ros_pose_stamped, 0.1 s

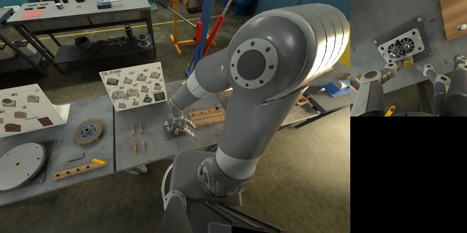R 322 199 80, 0 0 -100, -6 -100 0, 34, tips 0 -30 176, 30 114 165, 0 28 178, -30 116 165. Base. Head 8 60. Camera 6 166 792, 50 7 -87, 14 -99 0
pose: {position: {x: 0.3217, y: 0.1994, z: 0.0796}, orientation: {x: -1.000, y: 0.031, z: 0.000, w: 0.000}}
gripper: {position: 0.0342}
thumb: {thumb_x: 0.0000, thumb_y: -0.0296, thumb_z: 0.1758}
index: {index_x: 0.0303, index_y: 0.1144, index_z: 0.1652}
middle: {middle_x: 0.0000, middle_y: 0.0280, middle_z: 0.1780}
ring: {ring_x: -0.0303, ring_y: 0.1156, ring_z: 0.1648}
base: {forward: 0.0000, left: 0.0000, turn_left: 0.000}
head: {pan: 0.139, tilt: 1.047}

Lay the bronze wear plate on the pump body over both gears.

pose: {position: {x: 0.3239, y: 0.1988, z: 0.0925}, orientation: {x: -1.000, y: 0.022, z: 0.000, w: 0.000}}
gripper: {position: 0.0395}
thumb: {thumb_x: 0.0000, thumb_y: -0.0331, thumb_z: 0.1758}
index: {index_x: 0.0303, index_y: 0.1234, index_z: 0.1572}
middle: {middle_x: 0.0000, middle_y: 0.0302, middle_z: 0.1780}
ring: {ring_x: -0.0303, ring_y: 0.1236, ring_z: 0.1578}
head: {pan: 0.139, tilt: 1.045}
